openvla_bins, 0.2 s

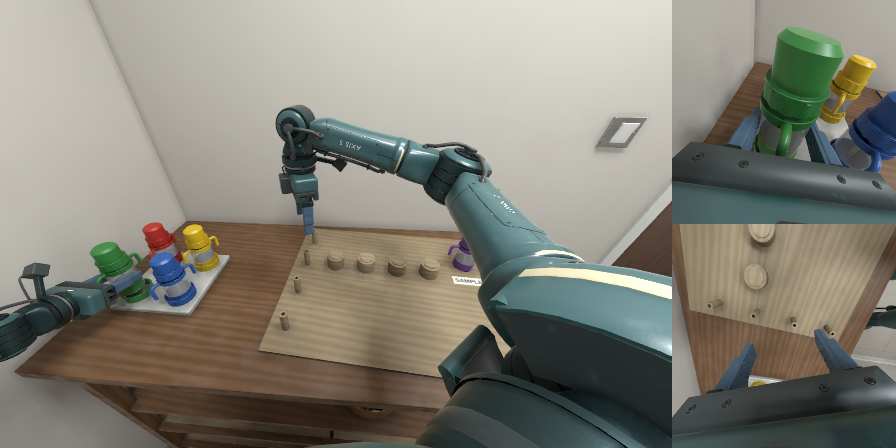R -75 -13 534, -1 83 56, 32 53 -79, 80. L -541 131 572, 7 -28 96, 100 5 -6, 57. Base. Head -35 34. Camera 1339, 0 -83 -56

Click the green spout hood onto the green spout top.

128 128 128 128 128 128 185 128 129 132 128 128 128 110 128 128 128 128 128
